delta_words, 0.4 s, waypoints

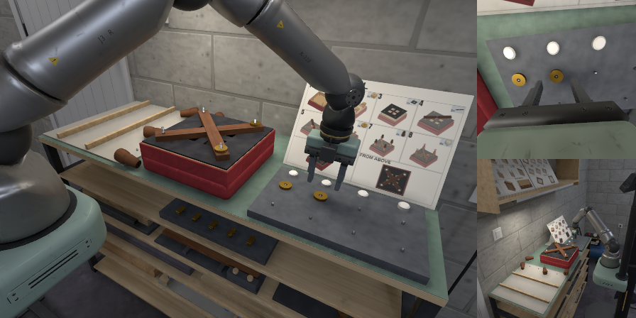R 220 381 551, 0 100 1, 87 1 -49, 56. Base. Camera 457, 1 51 86, 100 -2 0

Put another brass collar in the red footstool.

R down 40 tipaway 0
